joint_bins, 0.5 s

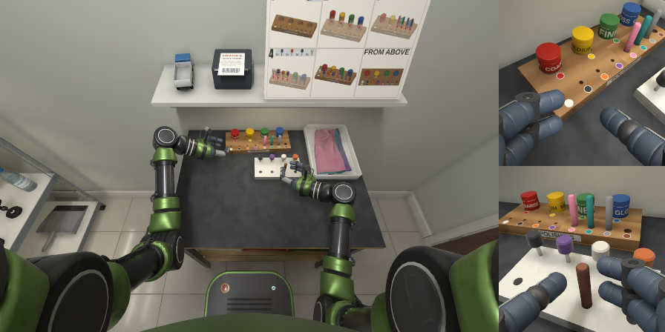R joints 16 -11 108 72 -84 24, 543 -155 84, 85 38 -37, 40 -91 0, 25, tips 0 -21 146, 12 21 147, -12 21 146. L joints 7 14 94 64 -104 40, 628 109 116, 59 -53 -62, -67 -74 0, 29, tips 0 24 145, 12 -22 147, -12 -23 147. Torso joints 595. Base. Head 0 57. Camera 102 0 787, 54 0 -84, 0 -100 0

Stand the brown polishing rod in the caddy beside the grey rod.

124 132 121 128 132 126 45 128 129 129 128 127 128 128 127 128 128 128 128 128 128 128 60 128 128 128 128 128 128 128 128 128 128 128 128 128 128 128
